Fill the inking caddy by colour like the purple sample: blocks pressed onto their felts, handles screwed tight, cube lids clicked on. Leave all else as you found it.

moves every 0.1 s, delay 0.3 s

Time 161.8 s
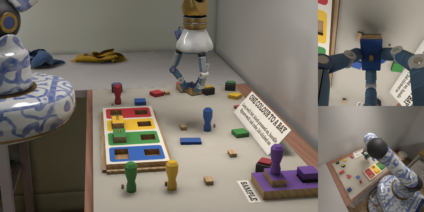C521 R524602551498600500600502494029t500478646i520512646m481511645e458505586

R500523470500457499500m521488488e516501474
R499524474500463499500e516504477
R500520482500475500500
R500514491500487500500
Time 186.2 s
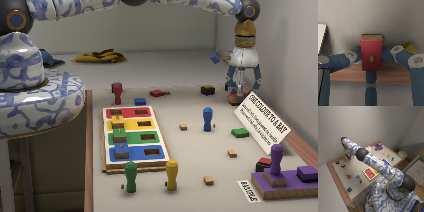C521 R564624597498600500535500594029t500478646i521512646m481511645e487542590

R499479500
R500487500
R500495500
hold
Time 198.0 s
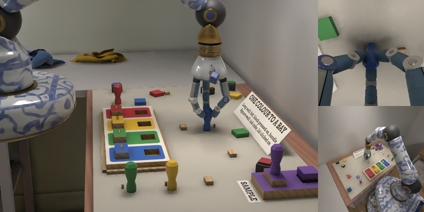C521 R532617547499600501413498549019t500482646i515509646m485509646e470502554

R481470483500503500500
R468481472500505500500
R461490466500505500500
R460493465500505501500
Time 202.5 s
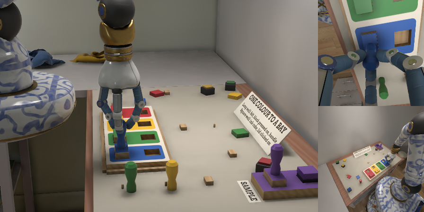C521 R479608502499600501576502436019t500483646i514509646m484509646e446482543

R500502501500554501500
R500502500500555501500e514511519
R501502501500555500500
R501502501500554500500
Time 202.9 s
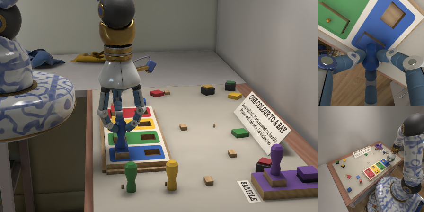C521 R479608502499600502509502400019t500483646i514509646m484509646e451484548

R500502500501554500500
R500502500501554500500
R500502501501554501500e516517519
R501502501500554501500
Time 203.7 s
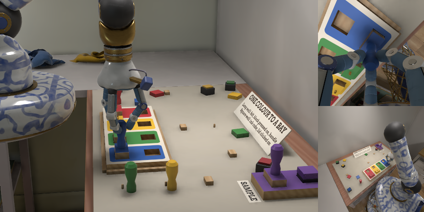C521 R479608502499600501400499492019t500483646i515509646m485509646e462495563

R500501501500533500500t500507497i489495495m511494495
R500500501500519500500t500502499i496498498m504498498
R501498500t500499500i500501500m499500500
Rt500499500i501501500m499501500
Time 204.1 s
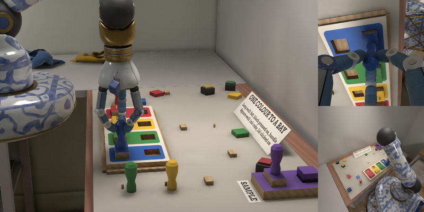C521 R478608502499600501421499561019t500482646i514509646m484509646e466501569

R500499500500498500500t500499500i501501500m499501500
R500500500500488500500t500498500i502501500m498501500e499498498
R500499500500475500500t500494500i506503500m495503500
R500499500500461499500t500493500i507503500m494503500
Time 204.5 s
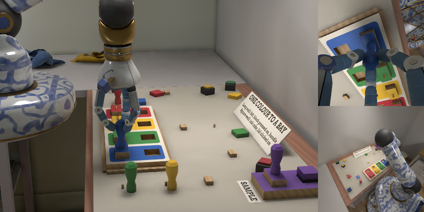C521 R478607502499600501432499573022t500481646i516510646m483510647e467502570

R500500500500451499500
R501500500500446499500e489484486
R501499500500445499500i501501500
R500499500499446499500
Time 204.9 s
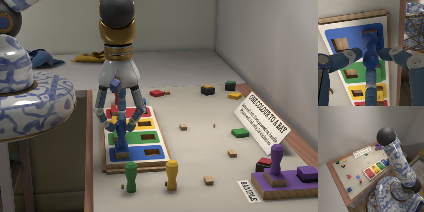C521 R478607502499600501411499546032t500475646i520512646m479512646e465499568

R500500500499445499500
R500500500500445500500
R500500500500446500500
R500500500500445499500
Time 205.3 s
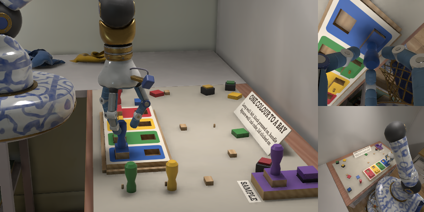C521 R479607502499600501405500469038t500473646i523513646m476513647e459492561

R500500500500446499500
R500499500499446499500e490492486
R500499500499446499500
R500500501500446500500
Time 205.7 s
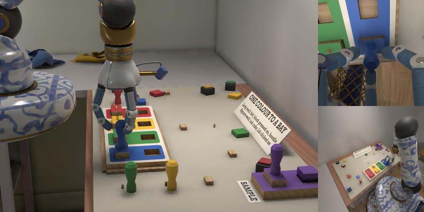C521 R479607502499600502458501409038t500473646i523514646m476513647e454486553

R500500500500445500500
R500500500500446500500
R499500500500445499500
R499500500500446499500
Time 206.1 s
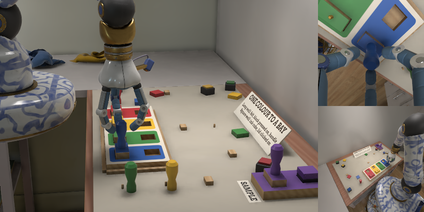C521 R479607503499600501536502407038t500473646i523514646m476513647e449483547

R499499500499446500500
R500499500499445500500
R500500500500446500500
R500500499500446500500
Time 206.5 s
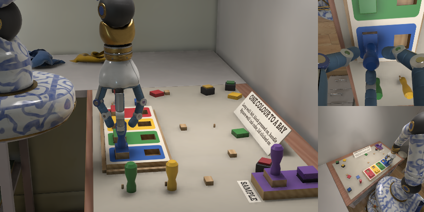C521 R479607503499600502592501462038t500473646i523514646m476513647e445481541

R500500500500446500500
R500500500500446500500
R500500500500445500500
R499500499500445500500
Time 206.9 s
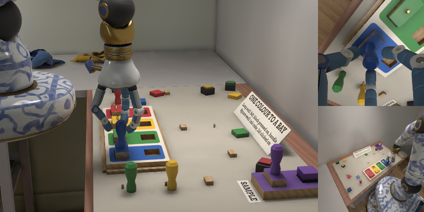C521 R479607503499600501591500540038t500473646i523514646m476513647e442480536

R499500499500445500500
R500500500500445499500e495500494
R500499500500446499500t500502500i498499500m502499500
R500499500499445500500t500508500i493496500m507496500
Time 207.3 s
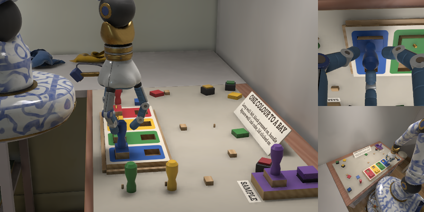C521 R479607503499600502534499594038t500473646i523514646m476513647e439479532

R500500499499447500500t500511500i490494500m510494500
R500501499500456500500t500506500i495497500m505497500e493500485
R500500500500467500500t500504499i495497498m506497498e491501482
R500500499500482500500t500507497i491494495m510495495
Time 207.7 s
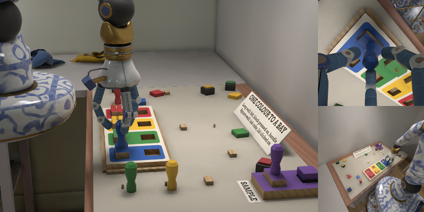C521 R479607503499600501455498589034t500475646i521513647m478512647e437479529

R500500500500494500500t500510495i487492493m514492492
Rm514493493
hold
Rt500505497i493496496m509496496
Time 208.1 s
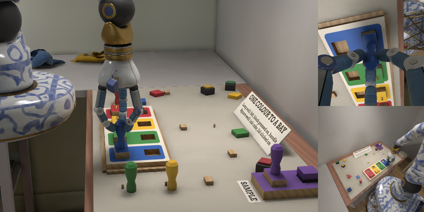C521 R479607503499600501418499557021t500482646i516509646m483509646e434479523

R499502500
R499504500500502500500e500502495
R499503500500512500500t500506498e500502495
R500502501500525500500t500507497i491495496m510495495
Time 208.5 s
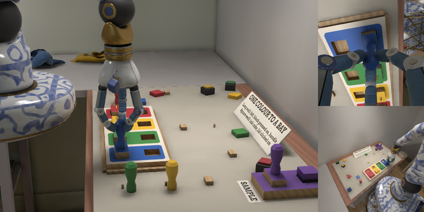C521 R479607503499600501418499557019t500482646i515509646m484509646e434479523

R500502501500539500500t500508497i489495496m511494495
R499502501500550500500t500509496i488494495m512493494
R499502501500555500500
R500502501500556500500i488495494
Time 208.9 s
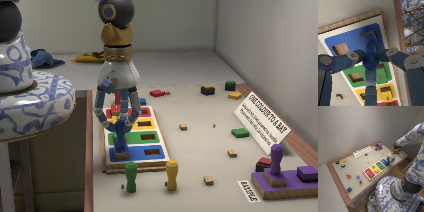C521 R479608503499600501429499570019t500482645i515508645m484509646e434480523

R500503501501556500500
R500502501501556500500
R500502502500555500500
R500502502500556500500
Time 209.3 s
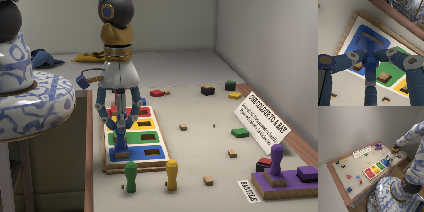C521 R479608503499600501496499600019t500482645i515508645m484508646e436479526

R500502502501556500500
R501502501501555500500
R501502501501555501500
R501502501501555501500e510503512
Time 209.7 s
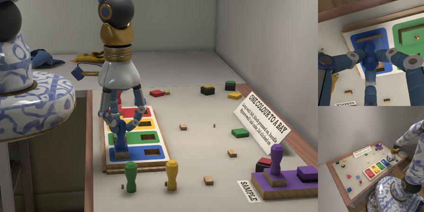C521 R479608503500600501570500571019t500482645i515508645m484508646e438479530

R501502501500556500500
R501502501500555500500
R501502501501556500500
R501502501501556500500
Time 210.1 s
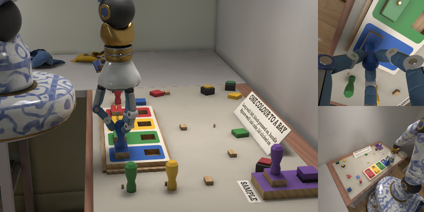C521 R479608503499600502600501498019t500482645i515508645m484508646e441480534

R501502500500555500500
R501502500500555501500
R501502500501556501500
R500502500501556500500t500509496i490494495m512492494e512506515
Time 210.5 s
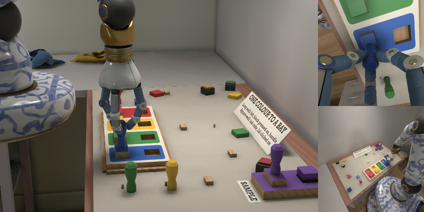C521 R479608503499600502568502426019t500482645i514508645m484508646e444481539

R500502500500556500500
R500502500500555500500
R500502500500555500500
R500502500501556501500
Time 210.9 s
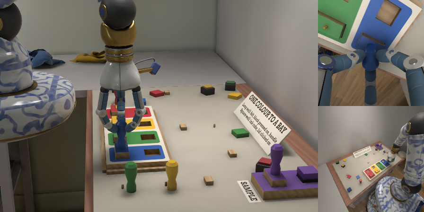C521 R479608502499600502494502400019t500482645i515508645m484508646e448483544

R500502500501556501500
R500502500500555501500
R500502501500556500500
R500502501500556500500
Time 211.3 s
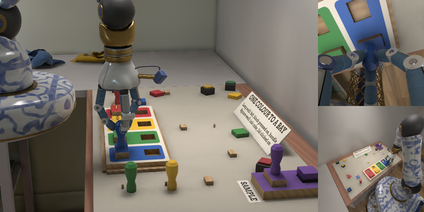C521 R479608502499600502424500435019t500482645i515508645m484508646e453485550

R499502501500555501500
R500502501500554501500
R500502501500546501500e516519520
R500502500501535500500t500507498i492496497m509494496
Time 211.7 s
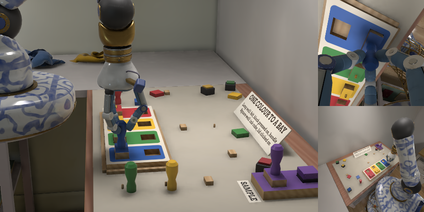C521 R478608502500600502401499510019t500482645i515508645m484508646e457490557

R500500500500519500500t500502499i497499499m503498499e507510510
R499497501500507500500t500499500i501500500m499500500
R501498501i501501500m499501500
R501499500500498500500t500498500i501501500m499501500
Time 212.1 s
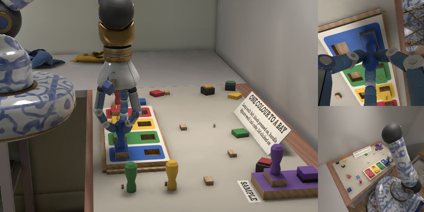C521 R478608502499600501428499569019t500482645i515508645m484508646e463496564

R501500500500488500500t500498500i502501500m498501500
R501500500500475500500t500495500i505503500m495503500
R500500500500461500500t500494500i506503500
R500500500500451499500i505503500m496503500
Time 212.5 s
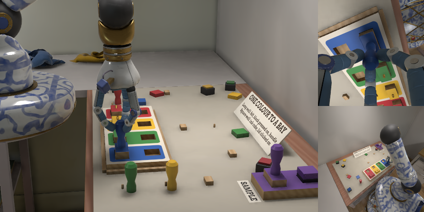C521 R478608502499600501431499573023t500480646i517509646m482509646e463497566

R500499500500447499500t500498501i503502501
R500499500499445499500t500499501
R501500500499445499500m499501500
R500500500500446500500
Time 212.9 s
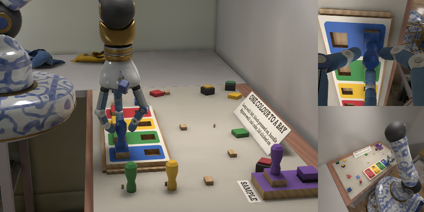C521 R478608502499600502404499528035t500474646i522512646m478512646e460492561

R500500499500446500500
R500500500500445499500
R500499500500446499500
R500499500500446499500
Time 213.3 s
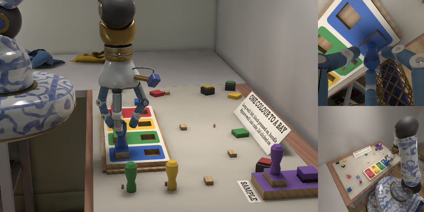C521 R479608502499600501413500450038t500473647i523513647m476513646e454486553

R500500500499445499500
R500500501499445500500
R500499501500446500500
R500500500500446500500
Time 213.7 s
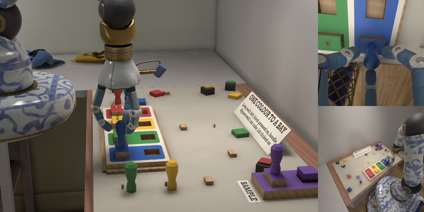C521 R479608502499600502476501403038t500473647i523513647m476513646e449483546

R500500499500445500500
R499500500500446500500
R499500500500445500500
R500500500500446499500
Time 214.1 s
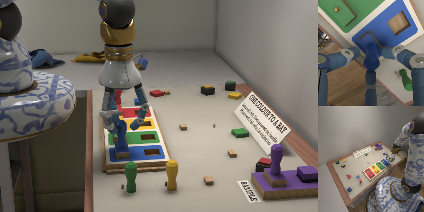C521 R479608503499600501554502416038t500473647i523513647m476513646e445481541

R500499500500446500500
R499499500500445500500
R500500500500446500500
R500500500500446500500
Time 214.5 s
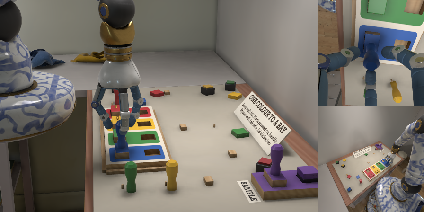C521 R479608503499600501598501480038t500473647i523513647m476513646e442480536

R500500500499445500500
R499500499500446500500
R500500499500446500500
R500500500500445500500
